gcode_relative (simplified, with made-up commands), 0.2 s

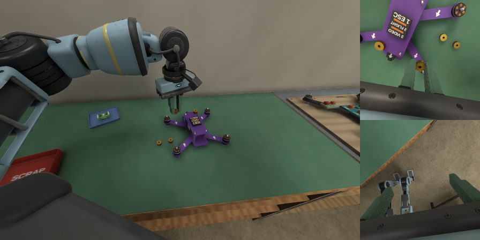R 366 -339 205, 0 0 -100, 0 -100 0, 110. L 544 157 104, 0 -1 -100, -75 66 0, 17. Base. Head 19 44. Camera 217 27 384, 68 24 -69, 33 -95 0

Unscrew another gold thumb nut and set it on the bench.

T2 G91 G1 X-13.9 Y12.5 Z0.1 A-0.1 B-0.1 C-22.6 S12.4
